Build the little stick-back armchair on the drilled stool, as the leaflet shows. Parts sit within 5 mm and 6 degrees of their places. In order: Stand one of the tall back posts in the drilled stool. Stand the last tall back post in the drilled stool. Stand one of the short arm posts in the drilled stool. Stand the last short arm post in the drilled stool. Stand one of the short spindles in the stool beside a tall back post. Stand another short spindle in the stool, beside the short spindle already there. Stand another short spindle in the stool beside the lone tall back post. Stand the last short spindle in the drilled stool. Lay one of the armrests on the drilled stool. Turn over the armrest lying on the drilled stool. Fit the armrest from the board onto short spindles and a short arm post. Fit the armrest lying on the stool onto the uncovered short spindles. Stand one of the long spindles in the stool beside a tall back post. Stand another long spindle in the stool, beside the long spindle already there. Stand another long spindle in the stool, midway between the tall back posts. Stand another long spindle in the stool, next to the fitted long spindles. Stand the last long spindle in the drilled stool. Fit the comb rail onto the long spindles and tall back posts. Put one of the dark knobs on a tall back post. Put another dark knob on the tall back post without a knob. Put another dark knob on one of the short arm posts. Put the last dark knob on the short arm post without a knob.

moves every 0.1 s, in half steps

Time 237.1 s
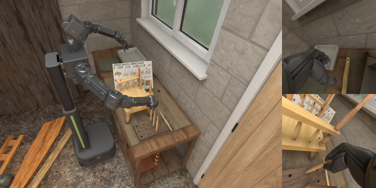C543 R529753482502600504529496596004t512529605i518547606m504544605r489541602l477545592e465677425 L465722662514598484463490407052t513493604i517428605m503428605r490428602l477426592e375660649

Rt501508498i500496499m500500499r500497500l500494500
Rt501506499l500497500
hold
Ri499494498
hold
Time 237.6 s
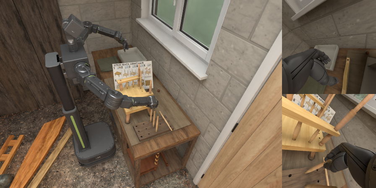C543 R529753482502600504529496596003t512530605i518547606m504545605r489539602l477541592e465677425 L465722662514598484463490407052t513493604i517428605m503428605r490428602l477426592e375660649

hold
R502482507496500501500
R504464514492500504500
R504444514
R503436511
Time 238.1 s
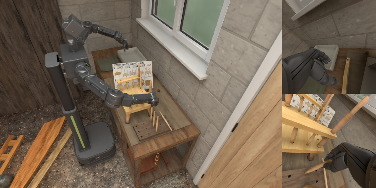C543 R530747484500600501529499596003t512530605i518547606m504544605r489539602l477541592e466675426 L465722662514598484463490407052t513493604i517428605m503428605r490428602l477426592e375660649

R511432518
R522430530500502500500
R538422546500504500500e533474536
R548412559500506500500e539468550
R554404568500506500500e542460560
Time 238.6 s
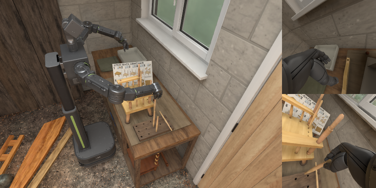C543 R537731492500600501531500595003t512530605i518547606m504544605r489539602l477541592e470670430 L465722662514598484463490407052t513493604i517428605m503428605r490428602l477426592e375660649

R553400571498506499500e542462566
R542400579498506499500e541462570
R527404586500508500500e532462565
R502418597501508498500e524460556
R477432604501508498500e515460545
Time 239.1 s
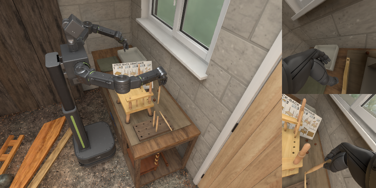C543 R544713508500600500535500594003t512530605i518547606m504544605r489539602l477541592e477662443 L465722662514598484463490407052t513493604i517428605m503428605r490428602l477426592e375660649

R448454605501508498500e509460532
R425472602500508500500
R410486597500508500500
R404494595502506501500
R401498594502506501500e504464533
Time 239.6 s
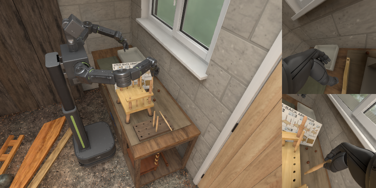C543 R528706532500600500541500591003t512530605i518547606m504544605r489539602l477541592e478654448 L465722662514598484463490407052t513493604i517428605m503428605r490428602l477426592e375660649

R403498593502506501500t502506498
R408500584500506500500
R419500575
R437504558502504501500
R456508538e504484533
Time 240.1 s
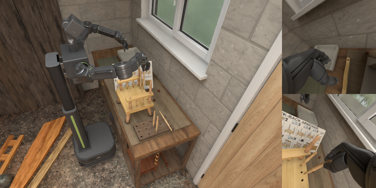C543 R511707549501600500544500590003t513530605i518547606m504544605r489539602l477541592e479647457 L465722662514598484463490407052t513493604i517428605m503428605r490428602l477426592e375660649

R475516519
R487522506
R494520498
hold
hold
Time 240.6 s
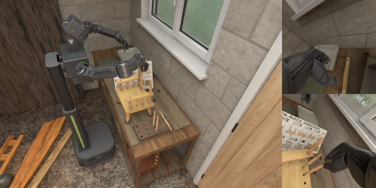C543 R509710550500600500544500590003t513530605i518547606m504544605r489539602l477541592e480646459 L465722662514598484463490407052t513493604i517428605m503428605r490428602l477426592e375660649

hold
hold
hold
hold
R499500496
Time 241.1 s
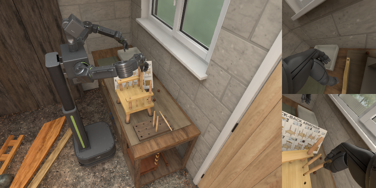C543 R509710550500600500544500590003t513530605i518547606m504544605r489539602l477541592e479646459 L465722662514598484463490407052t513493604i517428605m503428605r490428602l477426592e375660649

hold
hold
hold
R501506498m500500501
R501512498
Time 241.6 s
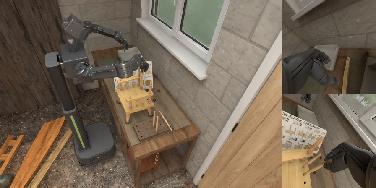C543 R509711550500600500544500590003t513530605i518547606m504545605r489539602l477541592e480647459 L465722662514598484463490407052t513493604i517428605m503428605r490428602l477426592e375660649

R501520498
R499522497
R499522497
R498520499
hold
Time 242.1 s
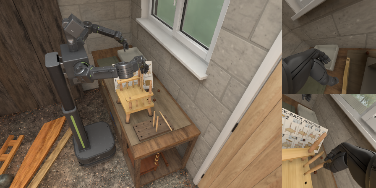C543 R509716550500600500544500590003t513530605i518547606m504545606r489539602l477541592e480649460 L465722662514598484463490407052t513493604i517428605m503428605r490428602l477426592e375660649

R499508497
R497502497
hold
hold
hold
R500506494m500499499
